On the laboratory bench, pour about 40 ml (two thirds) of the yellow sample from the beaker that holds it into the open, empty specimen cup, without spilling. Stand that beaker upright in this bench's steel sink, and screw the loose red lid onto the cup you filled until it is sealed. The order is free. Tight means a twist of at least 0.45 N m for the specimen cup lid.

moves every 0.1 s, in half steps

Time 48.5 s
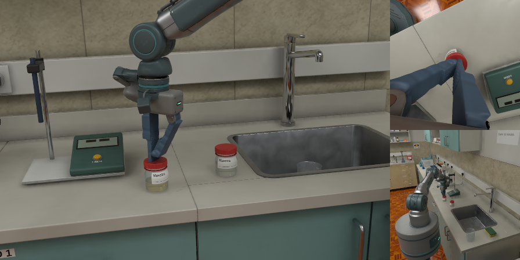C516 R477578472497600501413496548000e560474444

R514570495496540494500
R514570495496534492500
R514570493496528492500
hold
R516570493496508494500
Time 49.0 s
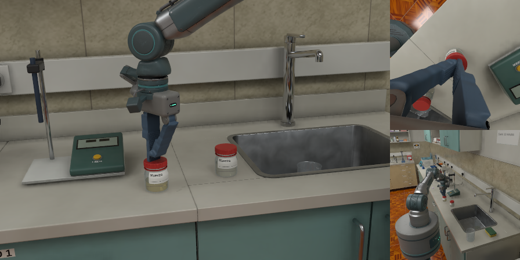C516 R477578472497600502427497568000e560475444

hold
hold
R512550495
R510530495
R508512498
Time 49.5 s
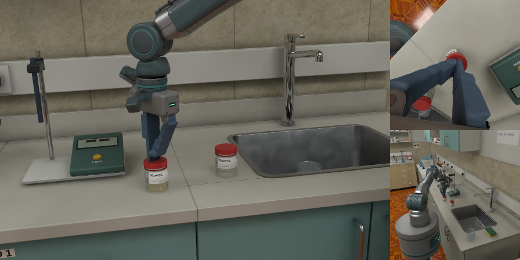C516 R477577472498600501427498569000e560474444

R506492498498504498518
R508462498502502504500
R512428495505502514540
R522418493510502530529
R528428490516500541538
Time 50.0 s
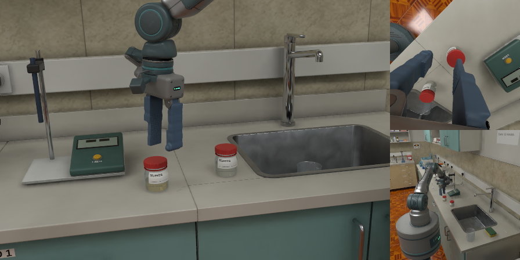C516 R479566472488599504429488570047e566456442

R529434488519500545500
R529438488516500543529
R524452491514500533500
R518466495509500524500
R508482496505500512500
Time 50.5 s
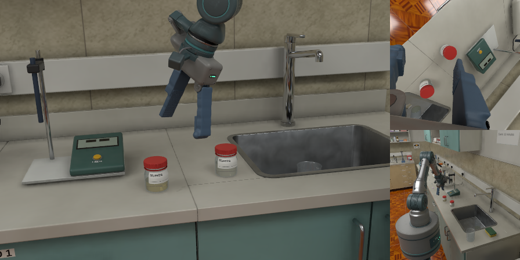C516 R485552469455587518439455566090e582432435

R504494498502500504500
hold
hold
hold
hold
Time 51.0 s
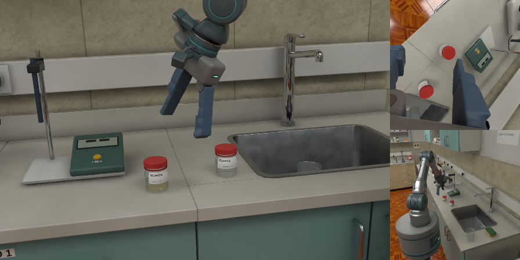C516 R485551469453586519440454565090e583431435

hold
hold
R502498500
hold
hold
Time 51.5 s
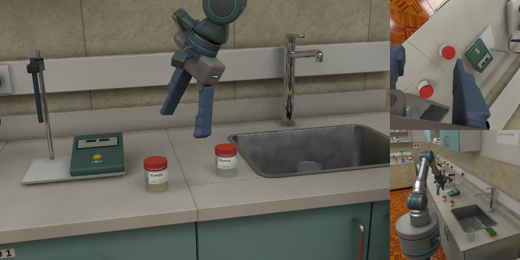C516 R485551469453586519440454565090e583431435

hold
hold
hold
hold
hold
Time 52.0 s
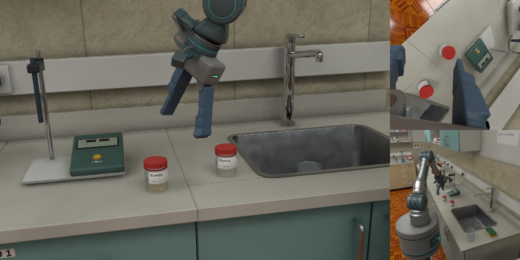C516 R485551469453586519440454565090e583431435

hold
hold
hold
hold
hold
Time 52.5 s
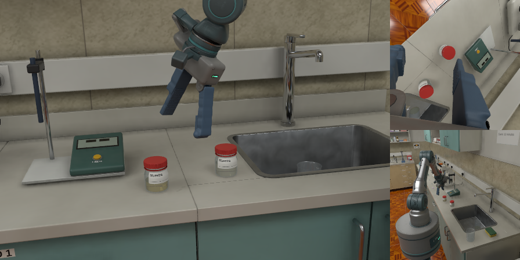C516 R485551469453586519440454565090e583431435

done
